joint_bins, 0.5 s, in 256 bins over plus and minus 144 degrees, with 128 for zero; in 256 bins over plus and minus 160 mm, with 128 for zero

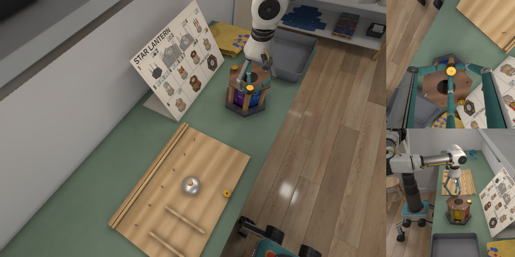R joints 75 83 -77 102 -93 88 -166, 431 -443 153, 0 0 -100, 100 8 0, 30, tips 0 -21 200, 18 11 200, -19 11 199. Torso joints 371. Base. Camera 312 67 706, 33 -41 -85, -86 -51 -8

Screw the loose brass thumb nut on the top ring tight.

128 128 128 128 128 128 141 11 128 132 127 124 127 128 131 126 127 128 128 128 128
